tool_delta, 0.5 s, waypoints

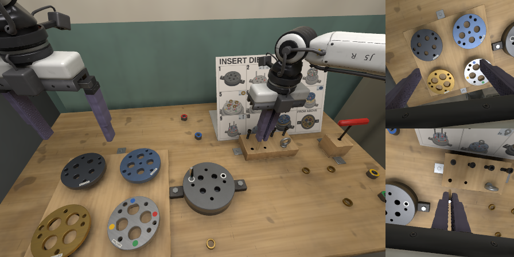R 207 385 378, 0 100 0, 99 0 11, 6. L -248 273 276, 0 100 0, 100 0 -4, 128. Base. Camera 502, 0 68 73, 100 0 0

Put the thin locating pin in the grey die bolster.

R437386502500500499494 L500499500499499500500
